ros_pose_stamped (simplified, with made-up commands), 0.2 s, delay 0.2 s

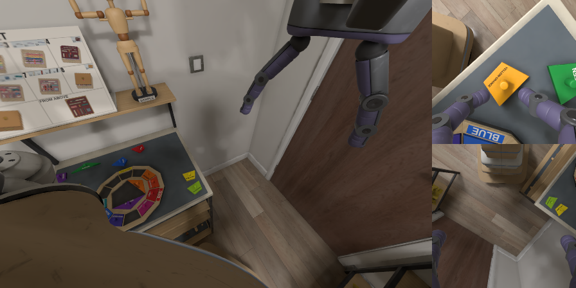R 282 24 530, 0 0 -100, 0 100 0, 126, tips 0 -74 146, 0 74 147. L -80 543 68, -13 -5 -99, -32 95 0, 32, tips 0 25 146, 0 -24 147. Base. Camera 83 43 652, 61 33 -72, 48 -88 0
right_pose: {position: {x: 0.2823, y: 0.0240, z: 0.5300}, orientation: {x: 0.000, y: -1.000, z: 0.000, w: 0.002}}
right_gripper: {position: 0.1261}
right_thumb: {thumb_x: 0.0000, thumb_y: -0.0744, thumb_z: 0.1461}
right_index: {index_x: 0.0000, index_y: 0.0736, index_z: 0.1467}
left_pose: {position: {x: -0.0798, y: 0.5431, z: 0.0682}, orientation: {x: 0.162, y: -0.984, z: 0.012, w: 0.070}}
left_gripper: {position: 0.0316}
left_thumb: {thumb_x: 0.0000, thumb_y: 0.0245, thumb_z: 0.1462}
left_index: {index_x: 0.0000, index_y: -0.0236, index_z: 0.1468}
base: {forward: 0.0000, left: 0.0000, turn_left: 0.000}

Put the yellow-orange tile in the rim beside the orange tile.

right_pose: {position: {x: 0.2828, y: 0.0238, z: 0.5301}, orientation: {x: 0.000, y: -1.000, z: 0.000, w: 0.002}}
left_pose: {position: {x: -0.0809, y: 0.5427, z: 0.0589}, orientation: {x: 0.163, y: -0.984, z: 0.010, w: 0.071}}
left_gripper: {position: 0.0237}
left_thumb: {thumb_x: 0.0000, thumb_y: 0.0185, thumb_z: 0.1462}
left_index: {index_x: 0.0000, index_y: -0.0186, index_z: 0.1468}
base: {forward: -0.0001, left: 0.0000, turn_left: 0.000}
